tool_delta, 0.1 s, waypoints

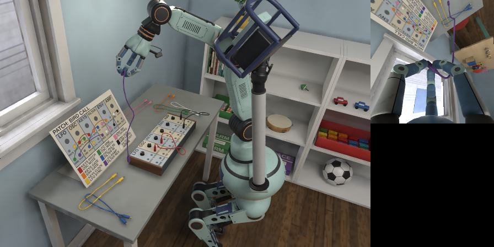R -194 507 1024, -49 85 -17, -4 -21 -98, 12, tips 0 -19 148, 12 2 146, -11 3 146. Base. Camera 1787, 4 58 81, 100 -7 0

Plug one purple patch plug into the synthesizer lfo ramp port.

R491559520494497494488t500501500i484496492m517495491 B500500500
